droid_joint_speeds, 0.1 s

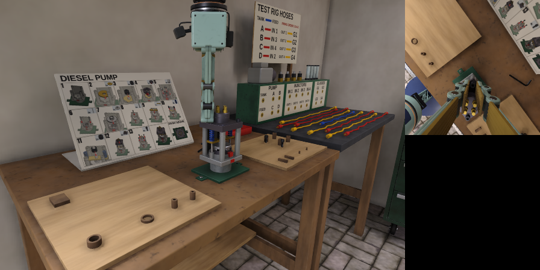R joints 4 21 120 0 38 -50, 634 -38 161, 0 0 -100, 73 -68 0, 18. Torso joints 50. Camera 141 435 283, 71 -65 -26, -68 -74 1

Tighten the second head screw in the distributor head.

[-0.11, 0.09, -0.14, 0.00, 0.06, 0.10, 0.90, 0.000]
